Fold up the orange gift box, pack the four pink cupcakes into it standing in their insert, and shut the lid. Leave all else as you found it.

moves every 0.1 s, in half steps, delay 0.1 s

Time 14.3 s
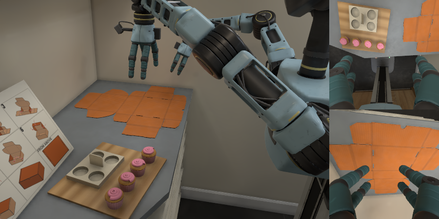C526 R516601575463593494493491401054t519465631i519535631m481535631r481465631e604540542 L486562456500600500525500597112t519566631i519434631m481434631r481566631e531534400

hold
hold
hold
R506498499500502500500
R517496508498504501500
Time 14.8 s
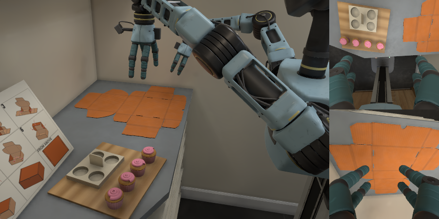C526 R516601575463593494493491401054t519465631i519535631m481535631r481465631e604540542 L486562456500600500525500597112t519566631i519434631m481434631r481566631e531534400

R529494517496508501500
R543492525493512502500
R556494530491518502500
R568500533487520503500
R573508530481522503500e551538510
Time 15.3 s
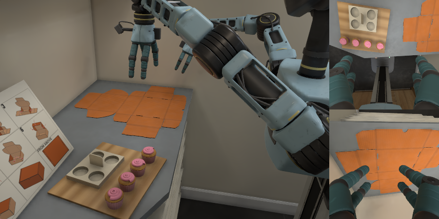C526 R524600580461592493485486402054t519465631i519535631m481535631r481465631e609542543 L486562456500600500525500597112t519566631i519434631m481434631r481566631e531534400

R575520522476522504500e552550513
R569534511470520503500e548564514
R555546495466518504500e540574514
R537556476462512503500e525580514
R513560456460504503500e509586515
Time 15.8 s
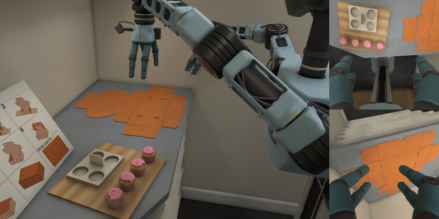C526 R537606584456588481472466410054t519465631i519535631m481535631r481465631e620552545 L486562456500600500525500597112t519566631i519434631m481434631r481566631e531534400

R487558435461496501500e489590518
R463550417461488499500
R440536401466480498500e449588514
R425520393472472495500e430570510 Le501504504
R414504390483468494500e416550506
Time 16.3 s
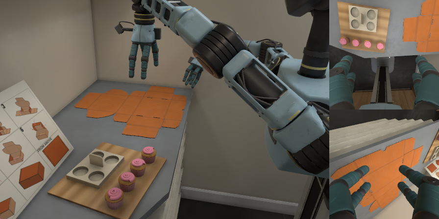C526 R530618567459578453477442422054t519465631i519535631m481535631r481465631e616573548 L486562456500600500525500597112t519566631i519434631m481434631r481566631e531534400

R406492395496466491500e403530503
R404488406513468489500e397510500
R407490428530472487500e399492494
R409490451546476489500e406476489
R414486473556482491500e411464486
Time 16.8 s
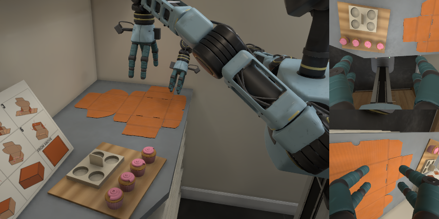C526 R513617550476584452490448415054t519465631i519535631m481535631r481465631e600576548 L485562456500600500525500597112t519566631i519434631m481434631r481566631e531534400

R420478491563486497500e421460485
R429468505562490499500e435456480
R439462512559492502500e447454481 Le501506506
R451460515550496504500e459460484
R464464514540496506500e470468487
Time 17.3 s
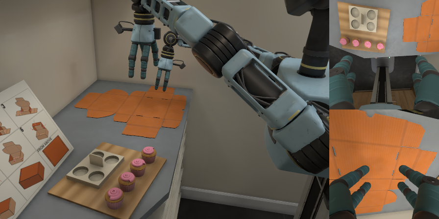C526 R497613550482598489498488401054t519465631i519535631m481535631r481465631e584568544 L486562456500600500525500597112t519566631i519434631m481434631r481566631e531533400

R477472511526498504500e482476489
R488484505516500504500e487488495
hold
R500496498502500500500
R503498497
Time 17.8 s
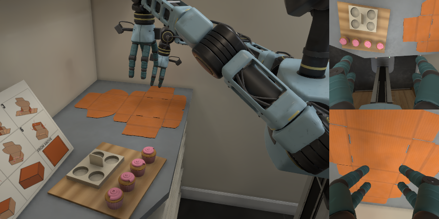C526 R493609552480598504499504400054t519465631i519535631m481535631r481465631e580563543 L486562456500600500525500597112t519566631i519434631m481434631r481566631e531534400

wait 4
R503498495
R503496495
R503496495
hold
R503498497
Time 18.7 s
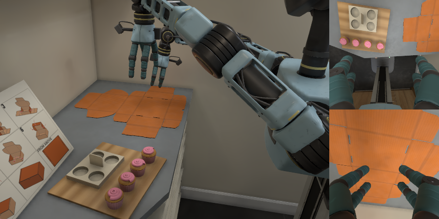C526 R493608552480598503499503400054t519465631i519535631m481535631r481465631e581563543 L486562456500600500525500597112t519566631i519434631m481434631r481566631e531534400

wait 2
B500499500
B501493500
B502481500
B502469500
B503459499
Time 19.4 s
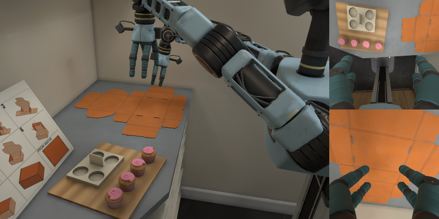C526 R494608555480598504499504400054t519465631i519535631m481535631r481465631e581563546 L486562460500600501525499597112t519566631i519434631m481434631r481566631e532534404

B504451499
B504447499
B504447499
B504451499
B504457499
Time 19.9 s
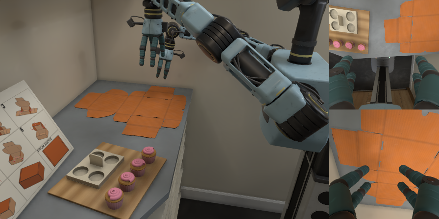C526 R499609584480598503499503400054t519465631i519535631m481535631r481465631e586563571 L491562489500600500525500597112t519566631i519434631m481434631r481566631e536534429

B503466499
B502477500
B501489500
hold
hold
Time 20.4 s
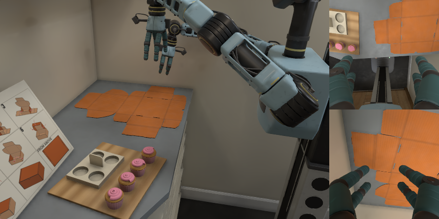C526 R502609597480598503499503400054t519465631i519535631m481535631r481465631e589563587 L493562502500600500525500597112t519566631i519434631m481434631r481566631e539533444

hold
hold
hold
hold
hold
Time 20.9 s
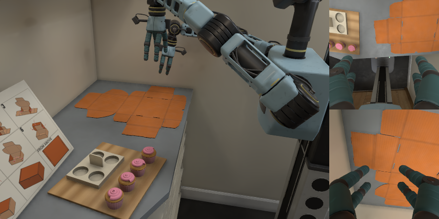C526 R502609597480598503498503400054t519465631i519535631m481535631r481465631e589563587 L494562502500600500525500597112t519566631i519434631m481434631r481566631e539534445

hold
hold
L503504497500494500500
L502512499498486500500
L499522496496474499500
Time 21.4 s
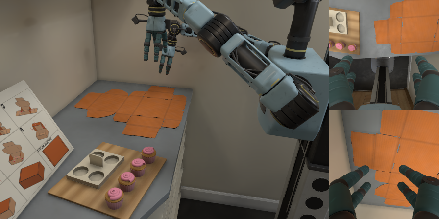C526 R502608596480598503499503400054t519465631i519535631m481535631r481465631e589563587 L493562501500600500524500597112t519566631i519434631m481434631r481566631e539534445

L497532495496460501500
L493542494493448502500e486522499
L493550494493436502500e480526497
L493558496493424504500e478532499
L492564498492414506500e478534497
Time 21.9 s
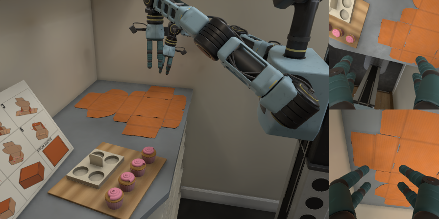C526 R502608596480598503499503400054t519465631i519535631m481535631r481465631e589563587 L492570501501600496490504599112t519566631i519434631m481434631r481566631e537536444

L494570499494406509500e474534496
L494572501495400513500e475538494
L496574501496394516500e475542494
L497572503500390516500e473546493
L499570506503386519500e475544494
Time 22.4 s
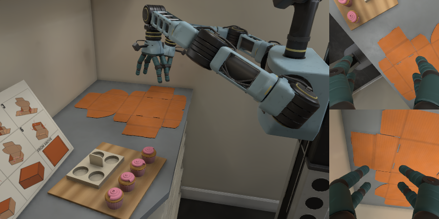C526 R502608596480598503499503400054t519465631i519535631m481535631r481465631e589563587 L490586502498600490427505568112t519566631i519434631m481434631r481566631e531543442

L498566510507384520500e477546492
L499562512509384521500e481550493
L501556513514388520500e481548493
L501550513518390519500e482546489
L499544512522394518500e482542487
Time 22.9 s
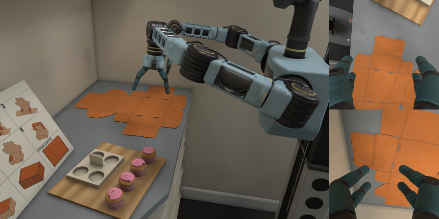C526 R502608596480598503499503400054t519465631i519535631m481535631r481465631e589563587 L489599504491599491401490491112t519566631i519434631m481434631r481566631e526553440

L499536514523400516500e488542491
L499530514523408514500e490540489
L499524512524418512500e490540489
L500520510524428510500e490534491
L500514508521438507500e494528490
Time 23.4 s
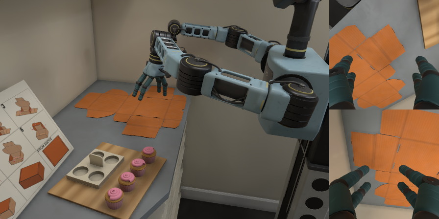C526 R502608596480598503499503400054t519465631i519535631m481535631r481465631e589563587 L488607508483599499432487428112t519566631i519434631m481434631r481566631e523561437

L501510506517450504500e497520495
L501506504514464503500e498514500
L502504500510478502500
L500500498
L500498498502496500500
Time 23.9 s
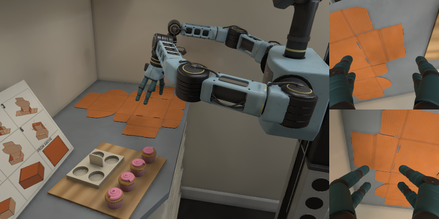C526 R502608596480598503499503400054t519465631i519535631m481535631r481465631e589563587 L488609510479598504457494410112t519566631i519434631m481434631r481566631e522565435

hold
hold
hold
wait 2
L501498494
L504498493
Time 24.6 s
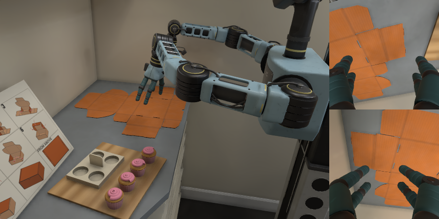C526 R502608596480598503499503400054t519465631i519535631m481535631r481465631e589563587 L487608510479598504458494410112t519566631i519434631m481434631r481566631e522565435

hold
hold
hold
R484518517505506512500t500506500i500494500m500494500r500506500 L468524496502508509500t500494500i500506500m500506500r500494500
R463540534509510523500t500512500i500488500m500488500r500512500 L435550496503516519500t500488500i500512500m500512500r500488500
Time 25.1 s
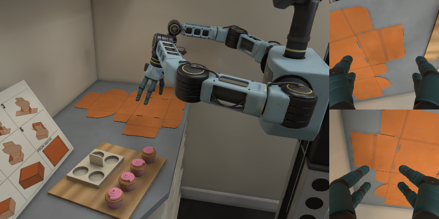C526 R501609597478598504498504400051t519467631i519534631m481534631r481466631e589563587 L487609509478598504457494410112t519564631i519435631m481435631r481565631e522566434

R449556547513514532500t500512500i500488500m500488500r500512500 L409572494506522526500t500488500i500512500m500512500r500488500
R443560550514516534500t500502499i500498499m500498499r500502499 L401578494507524531500t500489500i500511500m500511500r500489500
R442560552516518535500t500511497i500485496m500485496r500515496 L399578494507524531500t500489500i500511500m500511500r500489500
R444560552516518537500t500504500i500495500m500495500r500505500 L399578494506524532500t500489500i500511500m500511500r500489500
R444560552518516537500t500511497i500484495m500484495r500516495 L399578494506524532500t500489500i500511500m500511500r500489500
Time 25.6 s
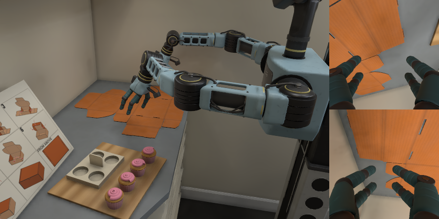C526 R490620607460591515486510401023t519480630i519520630m481520630r481480630e588568587 L468623509463592511446488417079t519547631i519452631m481452631r481548631e521571433

R444560552518516537500t500499501i500501501m500501501r500498501 L402574495507522531500t500489500i500511500m500511500r500489500
R442560552518516537500 L432552494506516524500t500489500i500511500m500511500r500489500
R445556548516516537500i500506503m500506503r500494503 Lt500488500i500511500m500511500r500489500
R463540534512512528500 L491508496502504507500t500488500i500512500m500512500r500488500
Lt500489500i500512500m500512500r500488500
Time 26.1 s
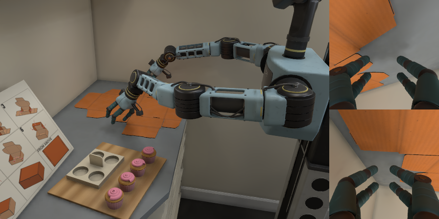C526 R477633618442576529471515405021t519481631i519519631m481519631r481481631e583575584 L452635508451585519438482423045t519529632i519468632m481468632r481532632e522579434

R495504503 Lt500494500i500511500m500511500r500489500
Lt500496499i500506499m500506499r500494499
Lt500496499i500505499m500505499r500495499
L501498496t500499500i500502500m500502500r500498500
R503500497 L501500496r500499500
R503502497 L500502498
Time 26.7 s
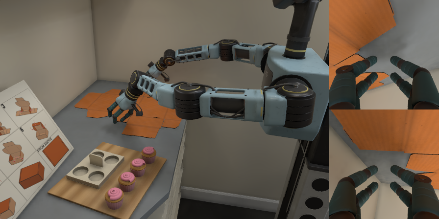C526 R475634620439573532469515406022t519481631i519520631m481520631r481480631e582577583 L452635508450585520438481424022t519519631i519480631m481480631r481520631e522579433

R503514497 L502514499
R505532497 L505534497
R512538495 L512540495
R522528493 L523530491
R536510488 L536512488
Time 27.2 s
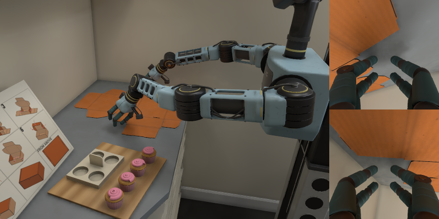C526 R476639620439573532469515406022t519481631i519520631m481520631r481480631e581579583 L452639509450585520438481424023t519519631i519480631m481480631r481520631e522581434

R551506484 L550504481
R565504477i500502500e559486529 L565504477
R583504471 L582504469i500496501
R599504465i500504501 L597504464i500495501
R608504461 L607502460i500494502
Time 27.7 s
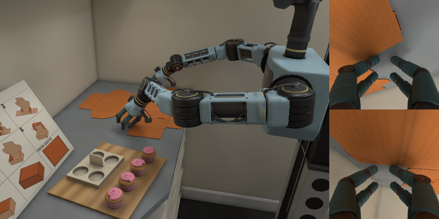C526 R486640616439572532469515406020t519481631i519517630m481520631r481480631e592577588 L463641505450584520438481424019t519519631i519484630m481480631r481520631e519581424

R606504462i500504502 L604502462i500493502
R595504464i500505502 L595504466i500493502
R579504470 L579504470i500493502
R561506476i500505501 L561504476
R539488485t500488500i500518501m500512500r500489500 L539488485t500512500i500480501m500489500r500511500e498490491
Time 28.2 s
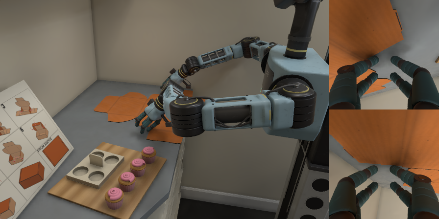C526 R506640610438572532469515406021t519481631i519518631m481520631r481480631e613575593 L483640499450584520438481423021t519519631i519482631m481480631r481520631e518581412

R512456493t500482500i500527500m500518500r500483500 L512460493t500524500i500464499m500477500r500523500e497476497
R495438497498500493500i500529499 L492440498505498497500t500533500i500449494m500467500r500533500e496470493
R492442498495498488500i500511499 L482436500515496491500i500466495m500474499
R505462487491498479500i500498500 L480444499525494483500i500491499
R521478472487496470500i500493500 L477452501532492479500i500506502
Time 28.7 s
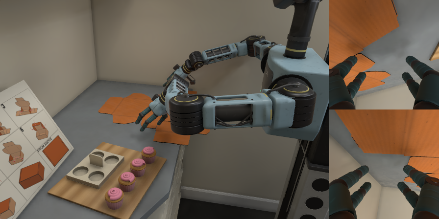C526 R510633608441574531469515406064t519464631i519544631m481536631r481465631e617573593 L486633497451585522439485423097t519551632i519438629m481451632r481549632e517578409

R540488454482496463500 L479460503537492476500
R555492437479496458500 L480464505539492475500i500505502
R568496424480496456500 L480468505541492475500
R577496412480496456500 L480470507541492475500
R583496403480496456500 L480474507541492475500i500501500
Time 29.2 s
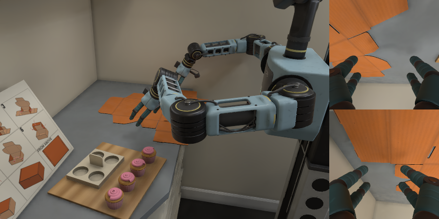C526 R520630597464591519476511404058t519463631i519538631m481537631r481464631e616572593 L481624499465583543444519419095t519555631i519444631m481445631r481555631e518580400

R587498396478496455500 L482476508539492475500
R588498394478496455500 L482480508539492475500
R583498395478496455500e485492501 L481482510541492475500
R577504397481496460500 L481488510541492475500
R570510398485496468500 L480490507541490475500
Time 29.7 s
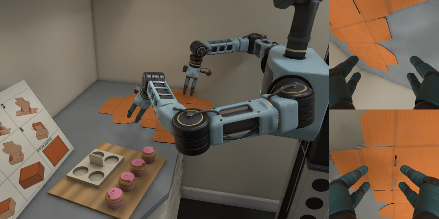C526 R537630578490599506480504402058t519463631i519538631m481537631r481464631e617571593 L478619502476574562454548425094t519555631i519445631m481445631r481555631e520584396

R564526398491498479500 L480496507541490475500
R558542397 L480498507541492475500
R548544413 L480502507541492475500
R530532444 L480504507541492475500
L479508509539490475500
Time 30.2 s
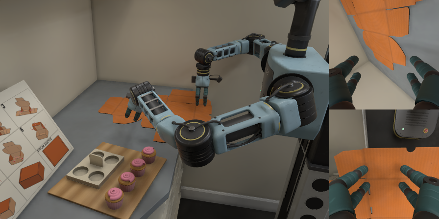C526 R550636558504600500482501402058t519463631i519538631m481537631r481464631e615572593 L473618504483557581470575441094t519555631i519445631m481445631r481555631e522591394

R504504491 L477512509539490475500
L477516509539490475500
L479518509541490475500
L477522509541490475500
L479526509541490475500
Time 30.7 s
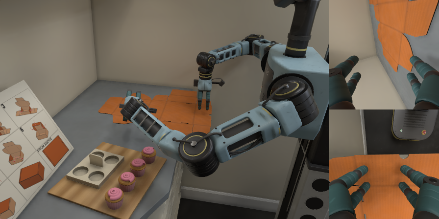C526 R552638554505600499482500402058t519463631i519538631m481537631r481464631e615572593 L468621507486531594491594467094t519555631i519445631m481445631r481555631e528605399

L484522506534492479500
L491514504
hold
L500500498
hold
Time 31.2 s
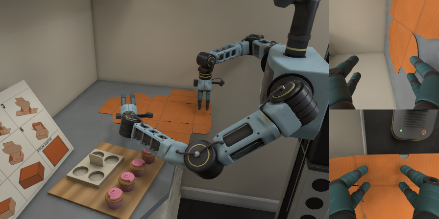C526 R552638554505600499482500402058t519463631i519538631m481537631r481464631e615572593 L465624509485516598502599484094t519555631i519445631m481445631r481555631e531611405

hold
hold
hold
R500500500 L502498500
hold
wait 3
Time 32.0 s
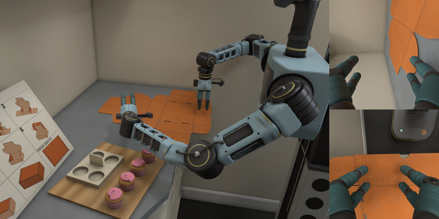C526 R551638555505600499482500402058t519463631i519538631m481537631r481464631e615572593 L465624509485516598502599484094t519555631i519445631m481445631r481555631e531611405

R500510498
R499522498500498500500
R497530497
R497532497
R497532497500498500500
R497532497
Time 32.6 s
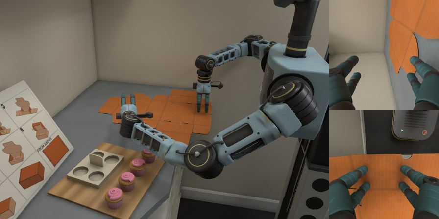C526 R551643555505600499483500401058t519463631i519538631m481537631r481464631e613574593 L465624509485516597502599484094t519555631i519445631m481445631r481555631e531611405

R499524498500498500500r500499500
L502498500
L505498520
L509496539
L511498556
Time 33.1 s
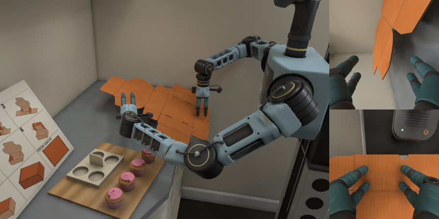C526 R550646554505600499484500401058t519463631i519538631m481537631r481463631e612574593 L465624510485516598502599484094t519555631i519445631m481445631r481555631e531611405

L511498563500498500500
L513498563
L513498563
L511496563502498500500
R500498498 L512496559
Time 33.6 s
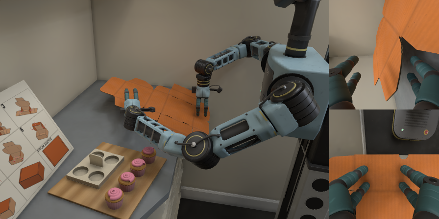C526 R550646554505600499484500401058t519463631i519538631m481537631r481463631e612574593 L467624523484516597503599484094t519555631i519445631m481445631r481555631e530609415

R500494498 L510498542
R500488498
R499478498501500504500 L503498505
R494470499502500509500
R481460502502500517500
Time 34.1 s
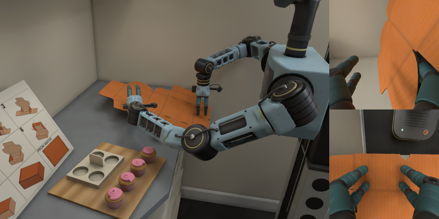C526 R550645555505600499484500401058t519463631i519538631m481537631r481463631e612574593 L468624531484515597502599485094t519555631i519445631m481445631r481555631e530608422

R466454504504500526500
R449454506505500532500
R440460508506500534500 Lt500499499
R432468510507500539500
R427476511508500543500
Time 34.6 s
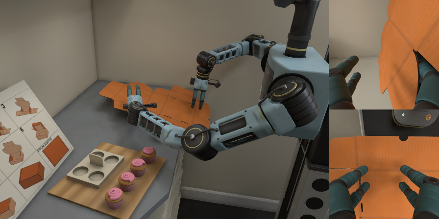C526 R540636556485599502484500401058t519463631i519538631m481537631r481463631e615572593 L468623531483515597502599485094t519555631i519445631m481445631r481555631e530608422

R425482511509500546500
R427488511509500546500
R432504510507500545500e494502501 Lt500500501
R440520508507500541500
R457530506506500534500
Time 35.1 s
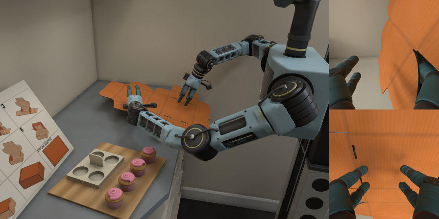C526 R525633558458590507484500401058t519463631i519538631m481537631r481463631e614573593 L468623531483515597502599485093t519555631i519445631m481445631r481555631e530608422

R475530502504498524500
R490528500502498517500
R497528497
R499526498501500506500
R499526498501500504500
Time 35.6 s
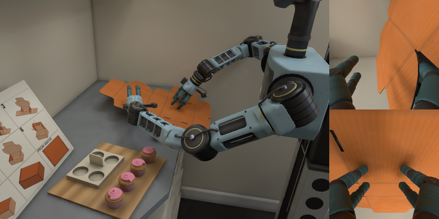C526 R519638559442581509484500401058t518463631i519537631m481537631r481463631e614574593 L468623531483515597502599485094t519556631i519445631m481445631r481555631e530608422

R500524500i500500501
R500520500
hold
Rt500501501 Lt500497500
hold
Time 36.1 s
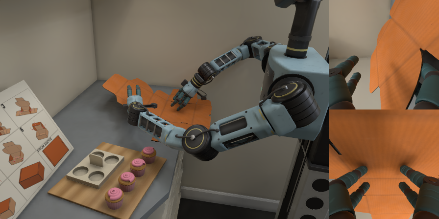C526 R519640559441580509484500401058t518462631i519537631m481537631r481463631e614575593 L468623531483515598502599486095t519557631i519445631m481445631r481555631e530608422

Rt501502501i500501501 Lt500496501
L508488502499502506500
L521472507501506523500t500496501
L537460509502508535500
R500514498i500501501 L546454505504510544500
L554456499505510547500
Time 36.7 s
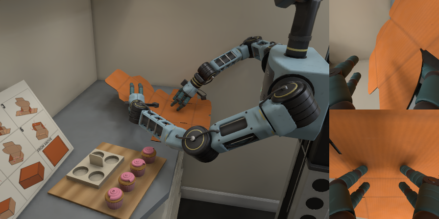C526 R519640559441580510484500401058t519462631i519537631m481537631r481463631e614575593 L471620532484513598492599486094t519556631i519445631m481445631r481555631e530609421

Rt500503500 L559460494505510547500
L562466492505510547500t500497501
Ri500502501 L564472491507510547500
L562478490507510547500
Rt500503500 L563482489507512547500
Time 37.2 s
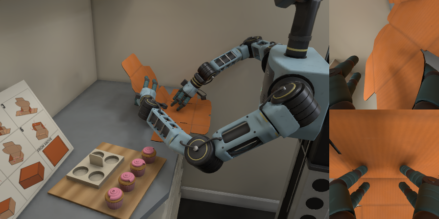C526 R519640559441580509484500401058t519462631i519536631m481537631r481463631e614575593 L483612531488505599457590490093t518555631i519445631m481445631r481555631e533613413

L564486489505512547500
Rt500504500 L564488489505512547500
Ri500503501 L565494487505512547500
L565498487505512547500
L567502486505514547500
